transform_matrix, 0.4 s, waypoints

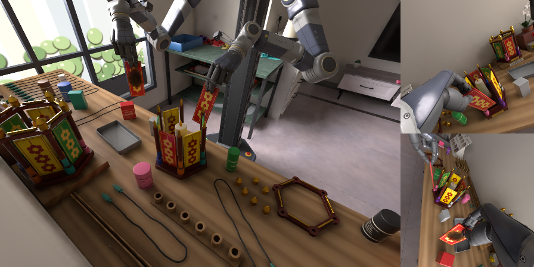R 529 -246 1053, 0 0 -100, 70 71 0, 0, tips 15 39 123, 24 50 125, 6 51 125, -10 43 56, -22 42 51. L 485 57 1014, 38 -17 -91, -92 2 -38, 0, tips 15 -40 123, 23 -52 124, 6 -51 125, -10 -43 56, -22 -42 51. Base. Camera 1035 294 1307, -69 -34 -64, -47 88 4
right matrix: -0.711 0.703 0.004 0.529 0.703 0.711 0.000 -0.246 -0.003 0.003 -1.000 1.053; gripper: 0.000; thumb: 0.015 0.039 0.123; index: 0.024 0.050 0.125; middle: 0.006 0.051 0.125; ring: -0.010 0.043 0.056; little: -0.022 0.042 0.051
left matrix: -0.081 -0.923 0.376 0.485 -0.986 0.018 -0.166 0.057 0.146 -0.384 -0.912 1.014; gripper: 0.000; thumb: 0.015 -0.040 0.123; index: 0.023 -0.052 0.124; middle: 0.006 -0.051 0.125; ring: -0.010 -0.043 0.056; little: -0.022 -0.042 0.051
base: 0.000 0.000 0.000

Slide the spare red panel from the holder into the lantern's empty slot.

right matrix: -0.711 0.703 0.005 0.529 0.703 0.711 -0.001 -0.245 -0.004 0.003 -1.000 1.052; thumb: 0.024 0.089 0.084; index: 0.014 0.018 0.103; middle: 0.003 0.024 0.104; ring: -0.010 0.043 0.055; little: -0.021 0.041 0.052
left matrix: -0.092 -0.910 0.405 0.508 -0.984 0.020 -0.179 0.046 0.154 -0.414 -0.897 0.974; thumb: 0.024 -0.090 0.083; index: 0.017 -0.026 0.107; middle: 0.003 -0.023 0.104
